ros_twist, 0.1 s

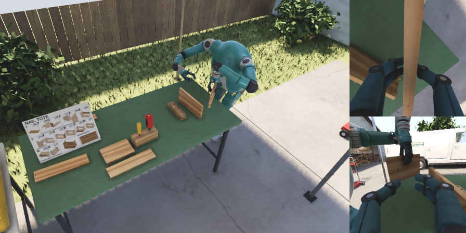R 423 -36 185, -7 100 -1, 100 7 0, 28, tips 0 -23 146, 12 22 147, -12 22 147. L 395 199 191, -1 0 -100, -58 82 1, 11, tips 0 17 145, 12 -12 147, -12 -11 146. Base. Camera 1630 1261 1359, -46 -57 -68, -81 58 5

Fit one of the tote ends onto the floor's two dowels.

right_twist: {linear: {x: 0.000, y: 0.000, z: 0.000}, angular: {x: 0.00, y: 0.00, z: 0.00}}
right_gripper: {position: 0.028}
right_thumb: {thumb_x: 0.000, thumb_y: 0.000, thumb_z: 0.000}
right_index: {index_x: 0.000, index_y: 0.000, index_z: 0.000}
right_middle: {middle_x: 0.000, middle_y: 0.000, middle_z: 0.000}
left_twist: {linear: {x: 0.000, y: 0.000, z: 0.000}, angular: {x: 0.00, y: 0.00, z: 0.00}}
left_gripper: {position: 0.000}
left_thumb: {thumb_x: 0.000, thumb_y: 0.000, thumb_z: 0.000}
left_index: {index_x: 0.000, index_y: 0.000, index_z: 0.000}
left_middle: {middle_x: 0.000, middle_y: 0.000, middle_z: 0.000}
cmd_vel: {linear: {x: 0.054, y: 0.145}, angular: {z: 0.00}}
